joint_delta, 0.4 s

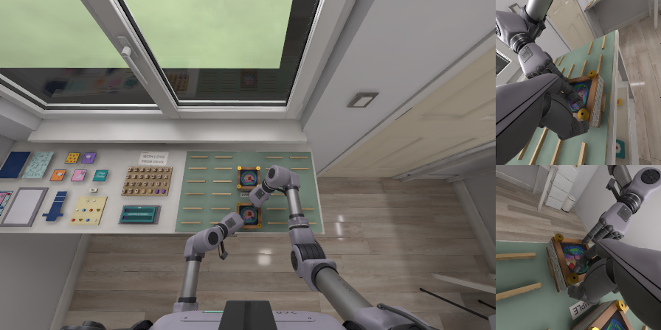R joints 9 -5 69 -156 105 49, 340 -53 76, -2 4 -100, -69 72 4, 14, tips 15 26 124, 22 67 126, 5 44 69, -11 40 61, -27 38 55. L joints -32 -5 104 -145 54 107, 236 49 76, 2 -3 -100, -61 79 -4, 14, tips 15 -26 124, 22 -66 125, 5 -43 70, -11 -40 61, -27 -38 56. Torso joints 776. Base. Head 0 69. Camera 216 0 924, 36 0 -93, 0 -100 0

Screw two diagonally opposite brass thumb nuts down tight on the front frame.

R514489485461527456501t500500500i500500500m500500505r500500504l500500504 L482489506487457534501t500500500i500500500m500500503r500500504l500500503 B500500500 E499500
